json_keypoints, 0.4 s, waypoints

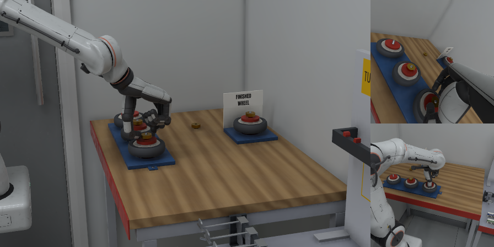R 517 -28 63, 4 2 -100, 91 42 4, 22, tips 21 34 156, 24 93 156, 9 61 105, -14 57 94, -31 55 84. Base. Camera 221 -1578 590, 24 92 -30, 97 -26 -2
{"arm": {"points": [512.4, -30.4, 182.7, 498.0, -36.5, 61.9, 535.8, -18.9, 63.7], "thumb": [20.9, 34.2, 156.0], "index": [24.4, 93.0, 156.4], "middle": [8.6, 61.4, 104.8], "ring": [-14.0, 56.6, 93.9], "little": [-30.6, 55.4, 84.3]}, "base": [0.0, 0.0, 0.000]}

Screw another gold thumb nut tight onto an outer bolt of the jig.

{"arm": {"points": [507.4, -48.8, 180.1, 496.6, -53.8, 59.4, 528.4, -39.3, 61.1], "thumb": [24.6, 40.4, 154.6], "index": [24.3, 92.5, 155.8], "middle": [8.4, 61.7, 104.8], "ring": [-14.1, 56.8, 93.1], "little": [-30.6, 55.6, 84.1]}, "base": [0.1, 0.6, 0.001]}
